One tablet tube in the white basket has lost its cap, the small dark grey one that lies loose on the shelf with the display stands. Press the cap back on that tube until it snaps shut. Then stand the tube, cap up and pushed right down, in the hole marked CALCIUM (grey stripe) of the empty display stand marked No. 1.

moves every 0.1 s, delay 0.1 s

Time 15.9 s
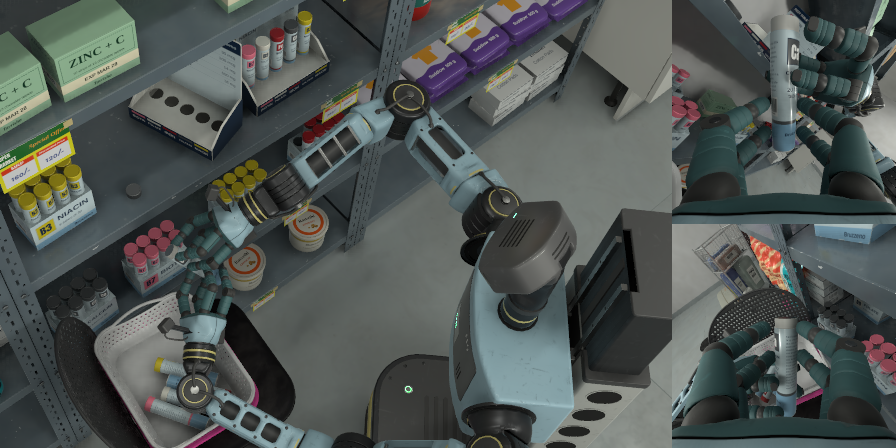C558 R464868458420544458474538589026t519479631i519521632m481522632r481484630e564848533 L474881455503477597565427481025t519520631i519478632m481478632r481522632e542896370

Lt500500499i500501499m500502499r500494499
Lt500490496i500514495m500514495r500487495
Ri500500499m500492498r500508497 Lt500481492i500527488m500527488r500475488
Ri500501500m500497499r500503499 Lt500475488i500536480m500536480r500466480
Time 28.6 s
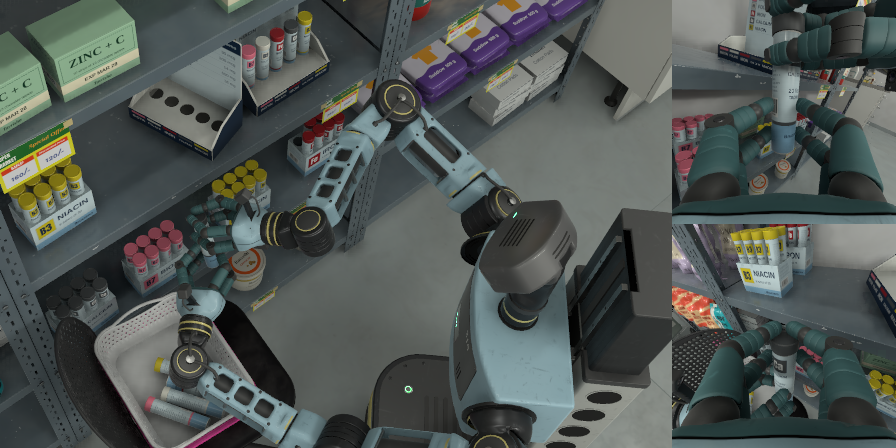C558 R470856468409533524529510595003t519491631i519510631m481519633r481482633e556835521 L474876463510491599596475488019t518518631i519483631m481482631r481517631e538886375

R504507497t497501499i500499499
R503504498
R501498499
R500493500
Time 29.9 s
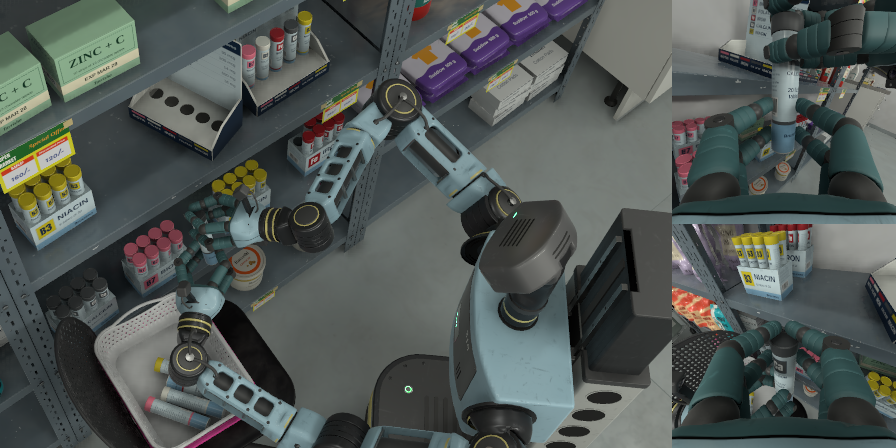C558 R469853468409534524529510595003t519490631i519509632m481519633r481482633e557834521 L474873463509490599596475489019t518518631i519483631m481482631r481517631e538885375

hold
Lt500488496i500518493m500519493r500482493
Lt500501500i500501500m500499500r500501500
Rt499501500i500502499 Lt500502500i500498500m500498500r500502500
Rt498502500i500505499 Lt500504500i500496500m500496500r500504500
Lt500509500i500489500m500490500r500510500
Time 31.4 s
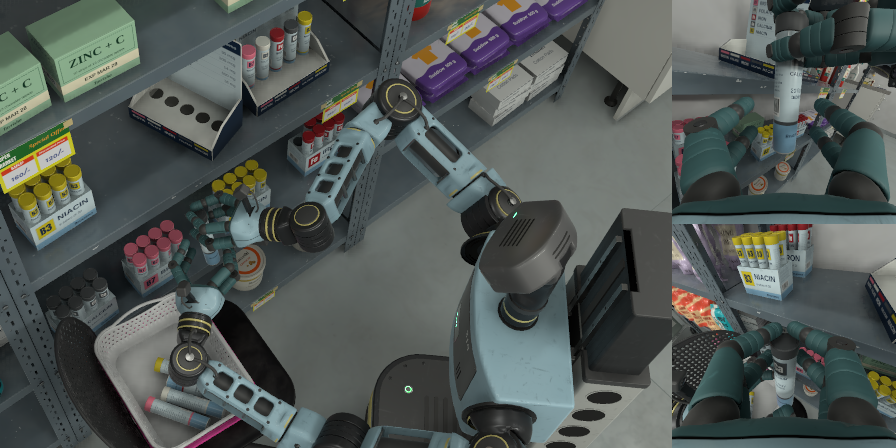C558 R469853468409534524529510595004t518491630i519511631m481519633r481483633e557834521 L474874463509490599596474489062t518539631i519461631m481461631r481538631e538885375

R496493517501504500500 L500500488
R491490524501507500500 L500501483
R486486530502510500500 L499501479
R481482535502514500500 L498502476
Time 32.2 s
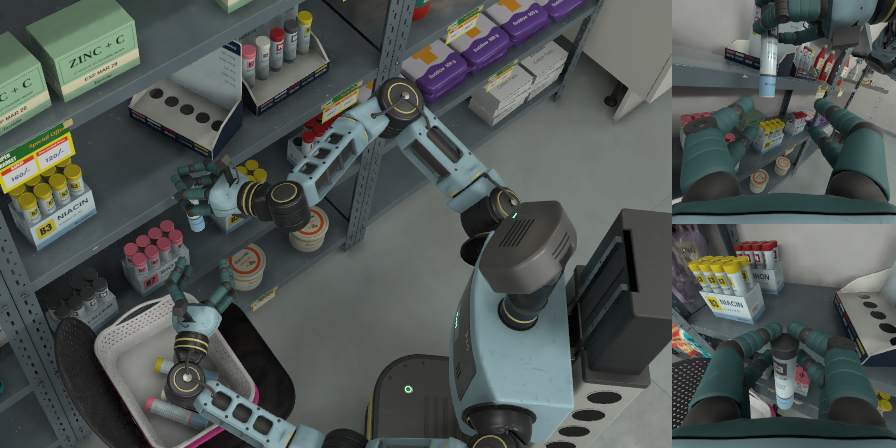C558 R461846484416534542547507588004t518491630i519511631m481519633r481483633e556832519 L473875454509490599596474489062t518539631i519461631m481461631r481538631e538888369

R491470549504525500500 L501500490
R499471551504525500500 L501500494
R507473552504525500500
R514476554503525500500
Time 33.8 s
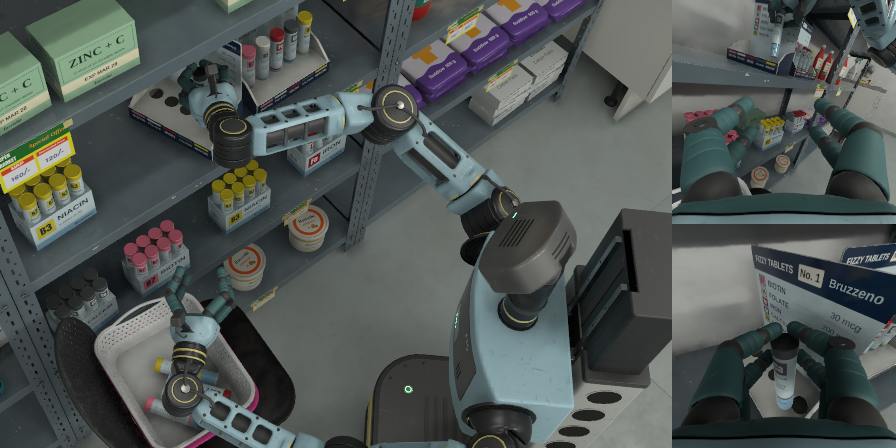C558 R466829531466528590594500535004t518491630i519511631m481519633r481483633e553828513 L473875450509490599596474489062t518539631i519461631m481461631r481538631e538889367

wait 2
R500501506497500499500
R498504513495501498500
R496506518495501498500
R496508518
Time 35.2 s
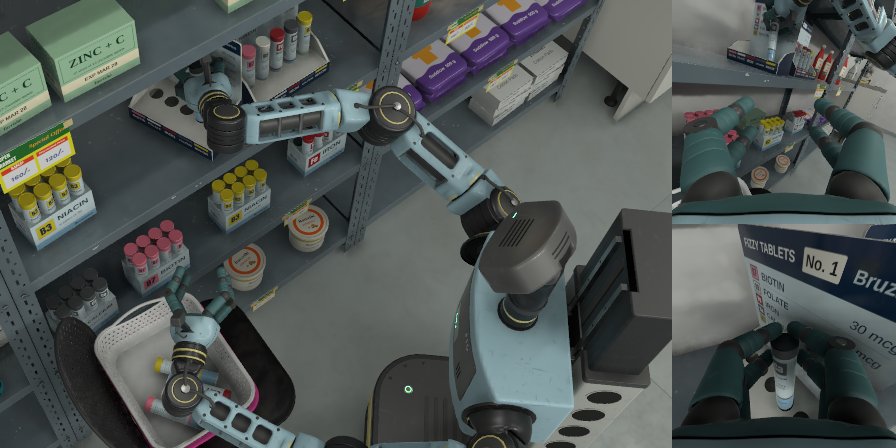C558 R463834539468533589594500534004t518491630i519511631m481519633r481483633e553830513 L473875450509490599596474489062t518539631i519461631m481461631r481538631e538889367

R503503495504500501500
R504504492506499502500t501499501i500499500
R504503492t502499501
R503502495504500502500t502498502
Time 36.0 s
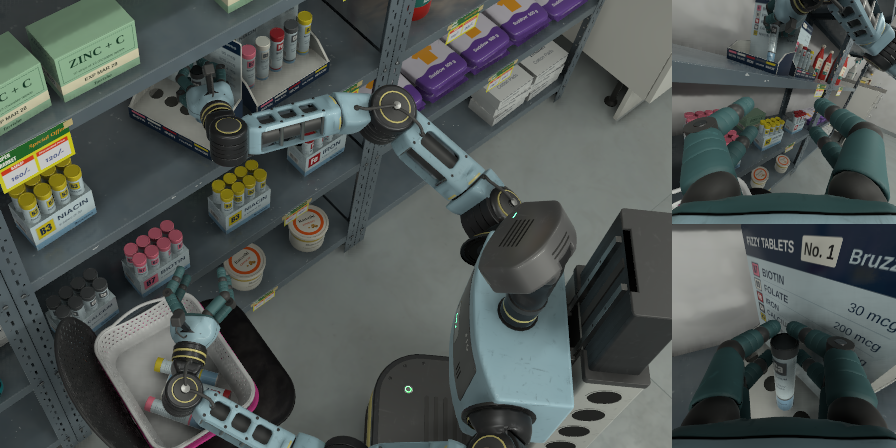C558 R464835538467526591594500534004t519490632i519510631m481518633r481483633e553831515 L473875450509490599596474489062t518539631i519461631m481461631r481538631e538889367

R501499498500500500500
R502500495504500501500e500497498
R504502491507500502500e500496498
R505505488510500503500e500496498
R505507487510500504500e500498498
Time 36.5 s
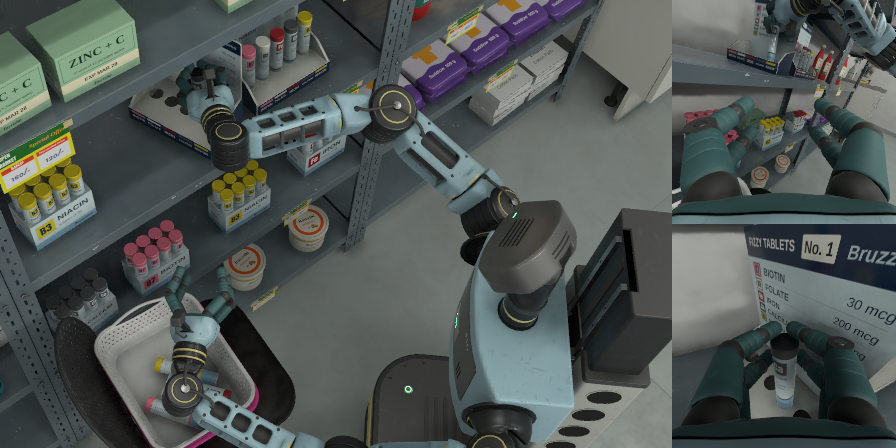C558 R464836536467522592594499534004t519490631i519510631m481518633r481483633e554830515 L473875450509490599596474489062t518539631i519461631m481461631r481538631e538889367

R504510490508500503500e499500498
R503510494505500502500
R502509497
R502508498
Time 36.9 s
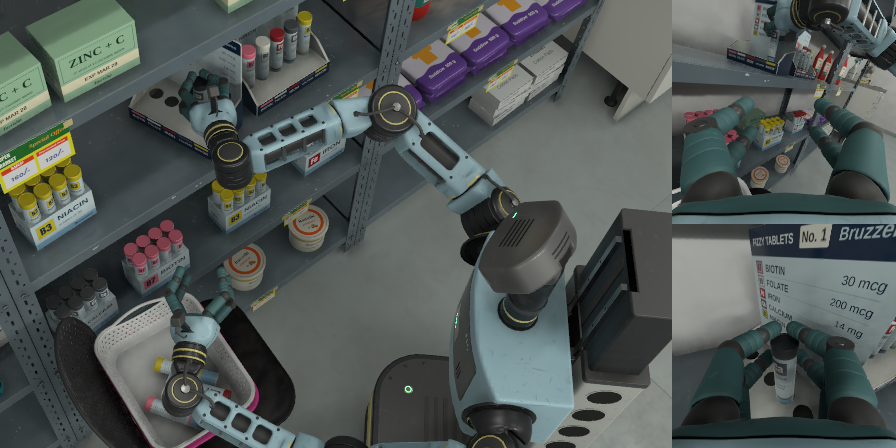C558 R465839534466513593594500535004t519490631i519510631m481518633r481483633e554830515 L473875450509490599596474489062t518539631i519461631m481461631r481538631e538889367

hold
hold
R501500500
R501498500
hold
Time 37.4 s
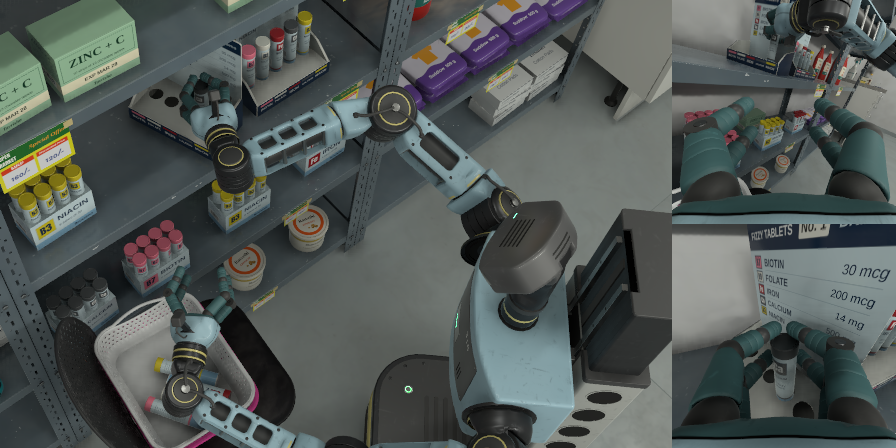C558 R466840533466513593594500535004t519490631i519510631m481518633r481483633e554830515 L473875450509490599596474489062t518539631i519461631m481461631r481538631e538889367

hold
hold
Rm500496499r500503499
R501497499m500499500r500501500
Rt500498500i500502500m500502500r500498500
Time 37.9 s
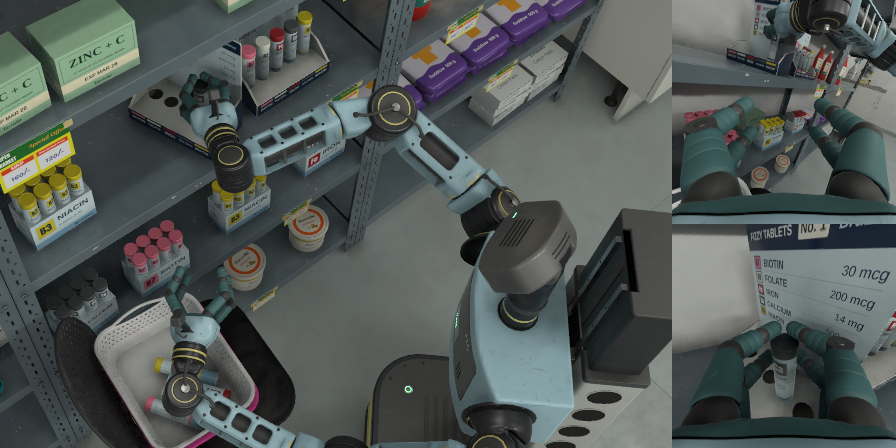C558 R466840533466513593594500535004t519490631i519510631m481519633r481483633e554830515 L473875450509490599596474489062t518539631i519461631m481461631r481538631e538889367

R501496499t500495500i500505500m500505500r500496500
R502496496t500488500i500511500m500510499r500490499
R504496492t500484500i500516500m500511499r500488499
R507496484501499500500m500506499r500493499
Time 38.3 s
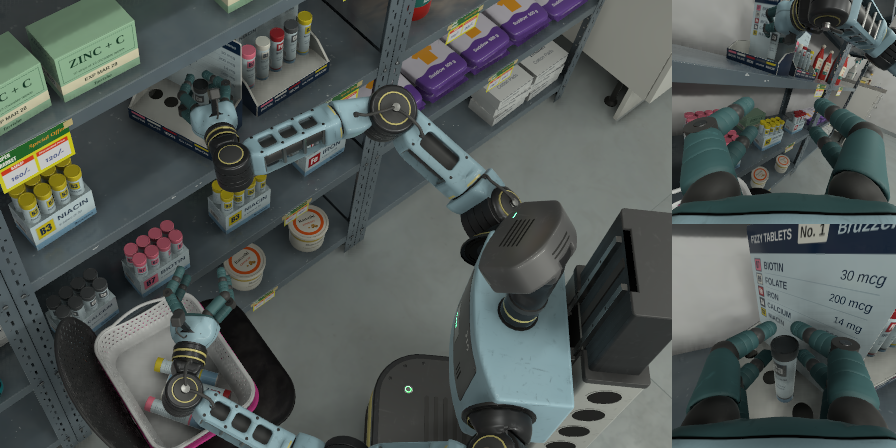C558 R466839533466513593594500535024t519479631i519519631m481527632r481475632e554829515 L473875450509490599596474489062t518539631i519461631m481461631r481538631e538889367

R510494476501497500500m500501499
R514491466500493500500r500500499e507486499
R517489459500489500500e511482501
R519488457500486500500e515482504
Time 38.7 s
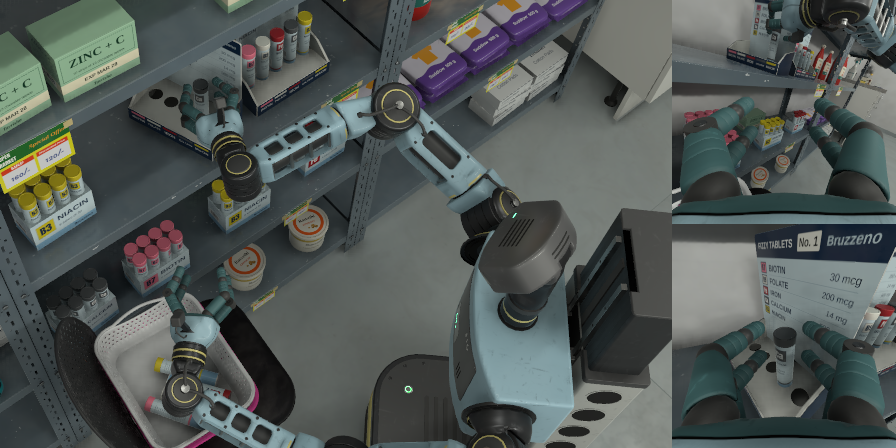C558 R469837524460513591592499540039t519472631i519527631m481528632r481472631e556826515 L473875450509490599596474489062t518539631i519461631m481461631r481538631e538889367

R519489460500485500500
R516491468500486500500
R512493476500489500500
R508495485
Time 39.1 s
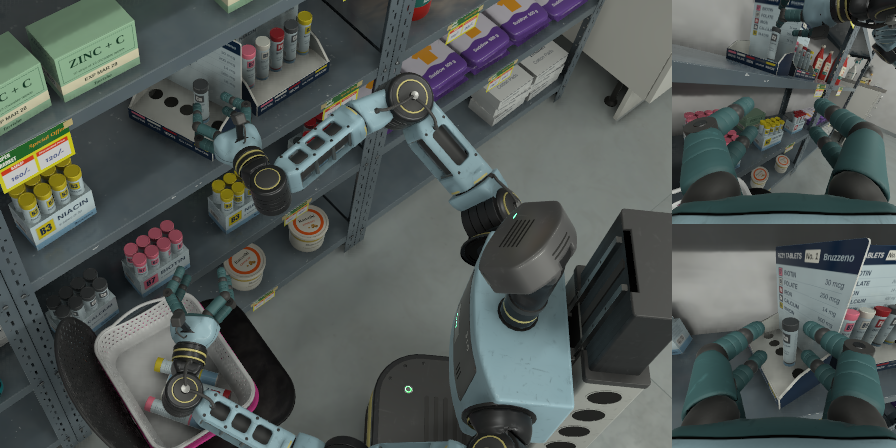C558 R474834514448513585585500552039t519472631i519528631m481528631r481472631e560823517 L473875450509490599596474489062t518539631i519461631m481461631r481538631e538889367

hold
hold
hold
hold
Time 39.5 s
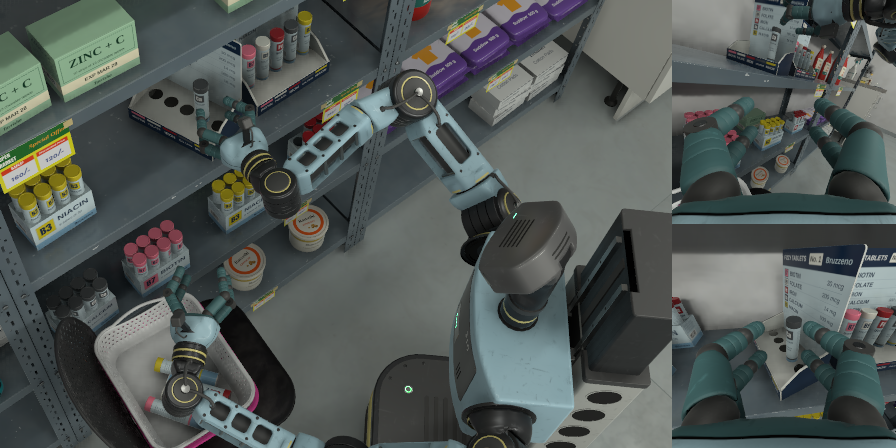C558 R475834511445513582583499556039t519472631i519528631m481528631r481472631e561822518 L473875450509490599596474489062t518539631i519461631m481461631r481538631e538889367

hold
hold
hold
hold
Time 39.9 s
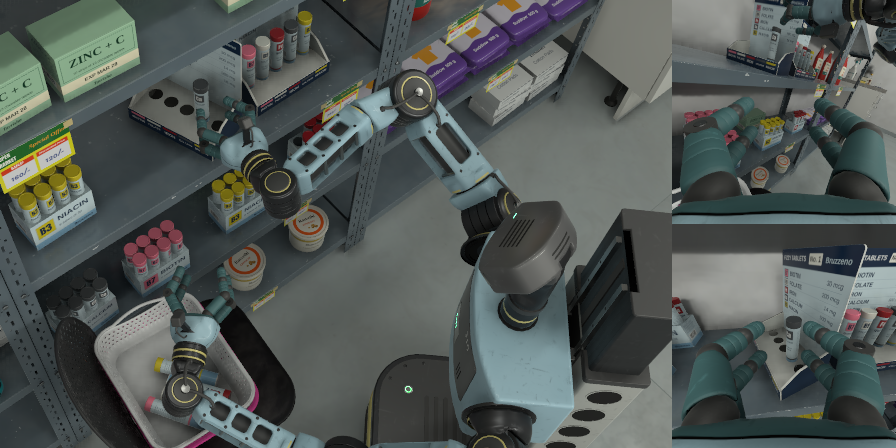C558 R475833511445513582583499556039t519472631i519528631m481528631r481472631e561822518 L473875450509490599596474489062t518539631i519461631m481461631r481538631e538889367

hold
hold
hold
hold
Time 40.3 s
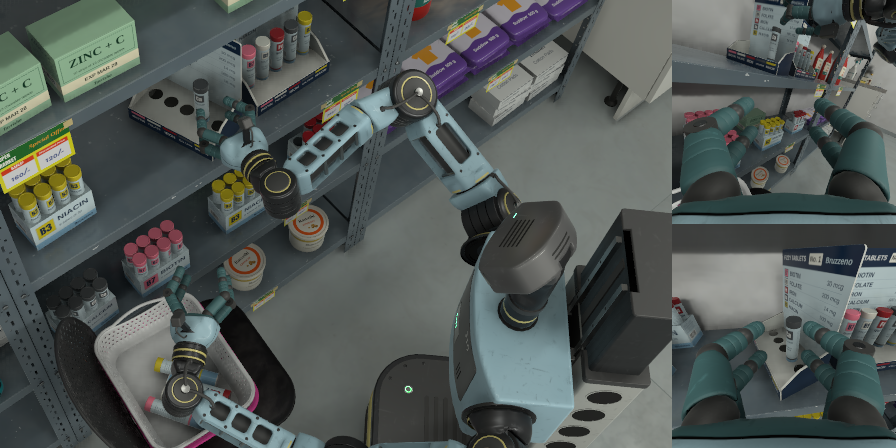C558 R475834511445513582583499556039t519472631i519528631m481528631r481472631e561822518 L473875450509490599596474489062t518539631i519461631m481461631r481538631e538889367

done
